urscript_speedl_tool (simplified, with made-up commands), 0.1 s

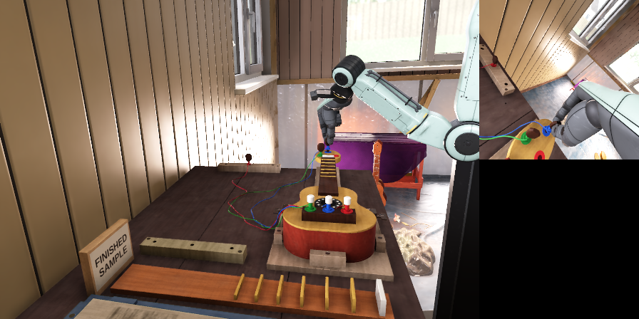R 281 272 1120, 6 99 8, -9 -8 99, 0, tips 17 43 148, 23 63 151, 9 54 76, -13 51 68. Base. Camera 397, -1 28 96, 100 5 0

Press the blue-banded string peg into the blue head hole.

speedl(in_tool([0.005, -0.012, 0.022, 0.00, 0.00, 0.00]), a=5)
rq_move(255)
set_thumb([0.000, 0.000, 0.000])
set_index([-0.003, 0.015, 0.009])
set_middle([0.000, 0.000, 0.000])
set_ring([0.000, 0.000, 0.000])
set_base([0.000, 0.000, 0.00])
